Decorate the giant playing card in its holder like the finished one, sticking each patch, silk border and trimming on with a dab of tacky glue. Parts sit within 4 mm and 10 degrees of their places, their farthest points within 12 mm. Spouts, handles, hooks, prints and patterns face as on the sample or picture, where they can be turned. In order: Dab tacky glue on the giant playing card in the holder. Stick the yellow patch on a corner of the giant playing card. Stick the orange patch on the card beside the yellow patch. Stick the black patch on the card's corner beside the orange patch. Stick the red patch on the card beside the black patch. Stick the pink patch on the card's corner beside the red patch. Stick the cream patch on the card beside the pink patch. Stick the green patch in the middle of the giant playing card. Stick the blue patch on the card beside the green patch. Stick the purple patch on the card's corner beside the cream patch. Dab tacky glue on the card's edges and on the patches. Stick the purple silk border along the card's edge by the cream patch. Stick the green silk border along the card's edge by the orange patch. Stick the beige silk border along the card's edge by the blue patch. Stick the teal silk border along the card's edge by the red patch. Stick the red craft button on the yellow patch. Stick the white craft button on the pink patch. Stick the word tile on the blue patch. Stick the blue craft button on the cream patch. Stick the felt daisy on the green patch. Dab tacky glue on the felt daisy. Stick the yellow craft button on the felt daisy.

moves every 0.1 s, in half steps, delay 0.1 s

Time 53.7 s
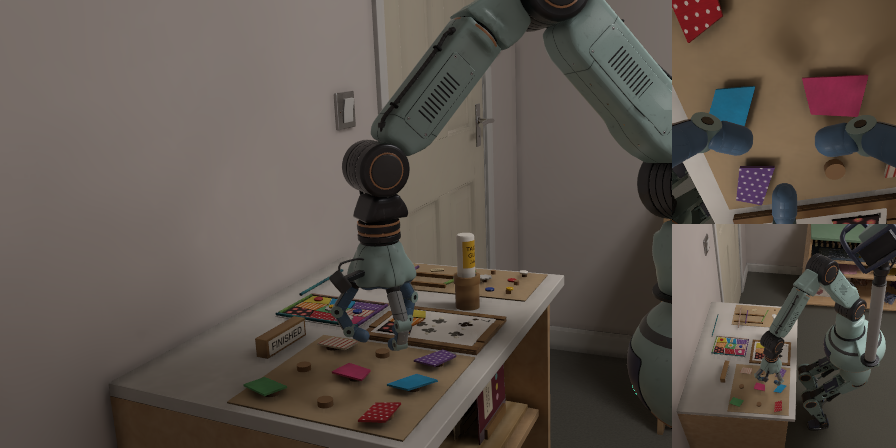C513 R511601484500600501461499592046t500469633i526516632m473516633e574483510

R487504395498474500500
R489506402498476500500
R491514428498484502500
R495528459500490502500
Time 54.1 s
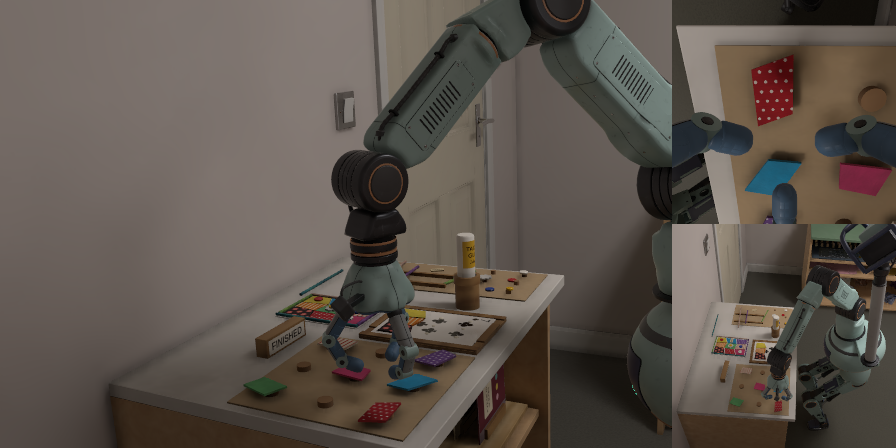C513 R509602464500600500446500584046t500469633i526516632m473516633e570488500

R498528484
hold
R500502500498500500500
R500500502
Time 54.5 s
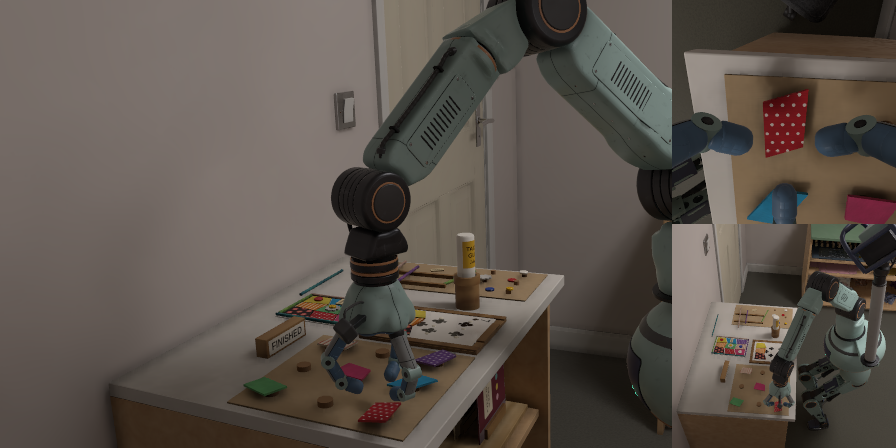C513 R509606462499600500444500583046t500469633i526516632m473516633e569491498

hold
R500508500
R500526500
R500536502
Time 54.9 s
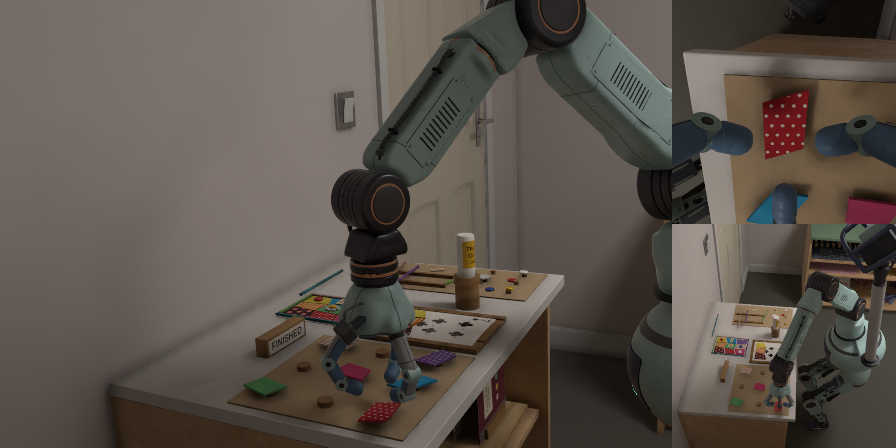C513 R509608462499600500445500583046t500469633i526516632m473516633e568492498

R498536502
R500524500
hold
hold
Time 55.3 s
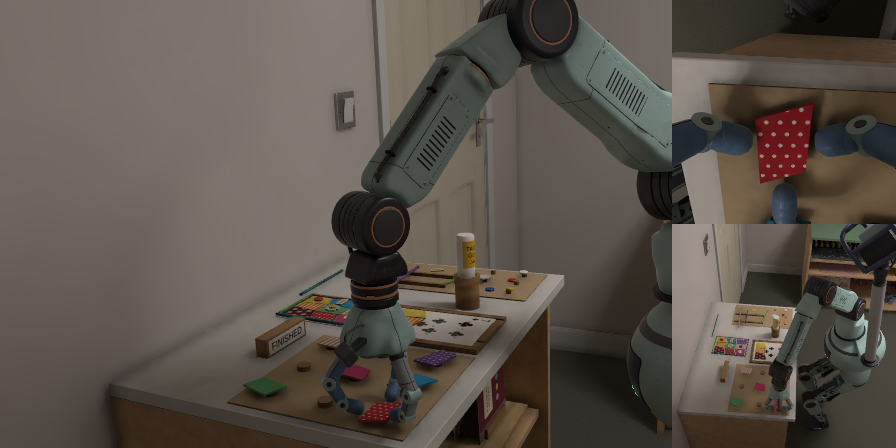C513 R509614462500600500445500583046t500469633i526516632m473516633e566494497

hold
Rt500504500i496497500m503498499
hold
Rt500503500m505497500
Rt500505500i496498500m504497500
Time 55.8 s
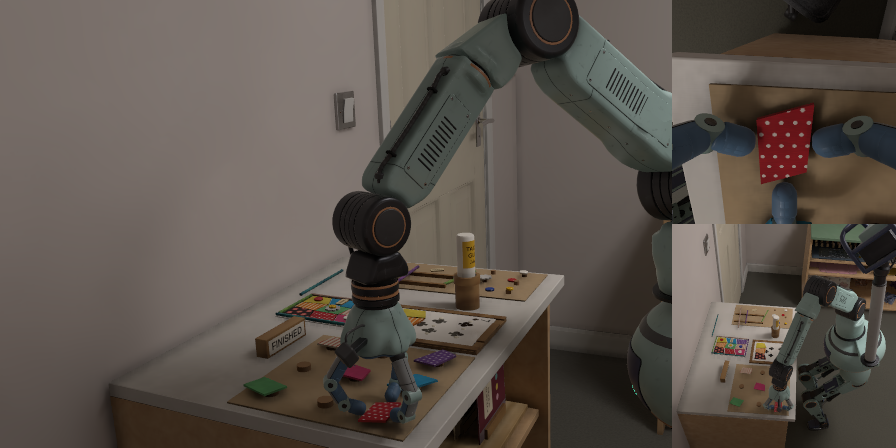C513 R509614462499600500444500583041t500472633i524514632m475515633e566494497

Rt500505500i496498500m504497500
Rt500499500i499499500m504497500
Rt500498500i501500500m504497500
Rt500501499i498498499m502499499
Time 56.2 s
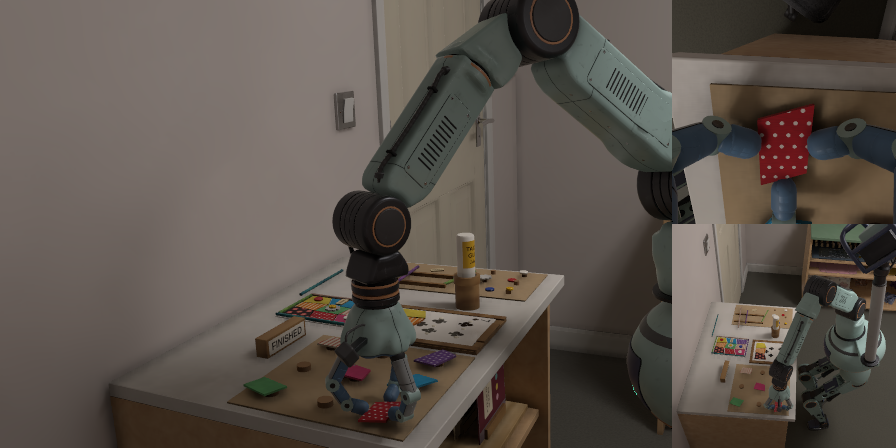C513 R509613462499600500444500583034t500474633i522513633m479512633e566494497

Ri497498498m502499498
Rt500504498i496498498
Rt500503499m502499499
hold
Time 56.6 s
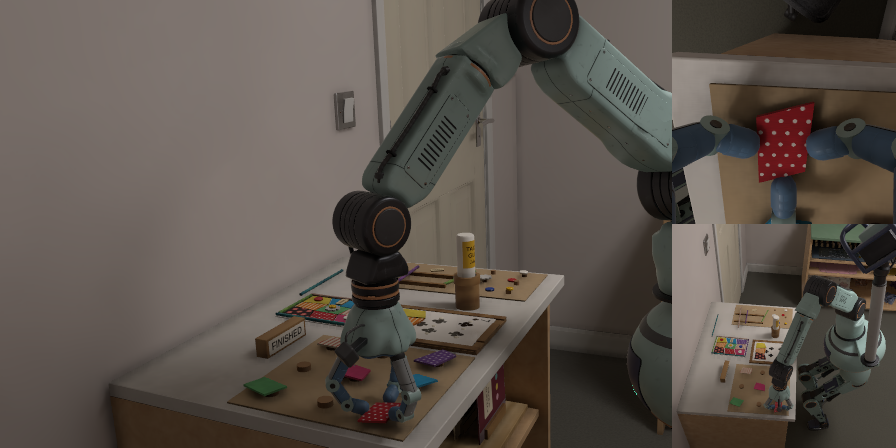C513 R509613462499600500445500583033t500474633i521513632m480511632e566494497

Ri497497499
hold
hold
R500488500
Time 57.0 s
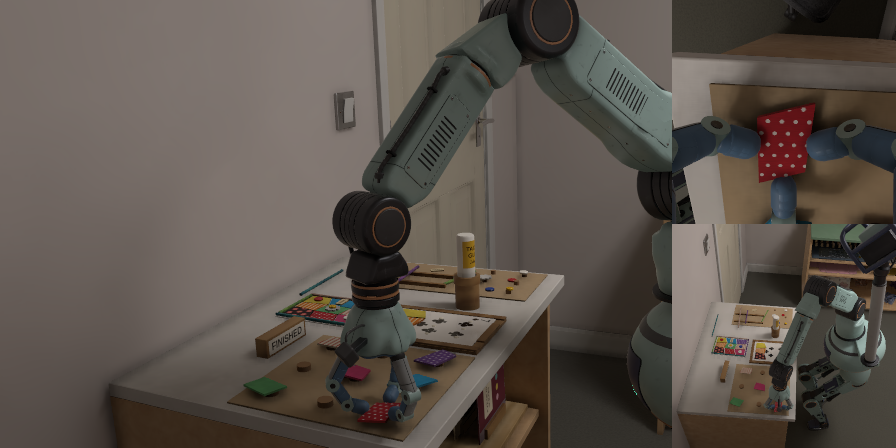C513 R509613462499600500445500583032t500474633i521513632m480511632e566494497

R500470502500502500500
R503448510500508500500
R511436526500516500500
R520450551500534500500
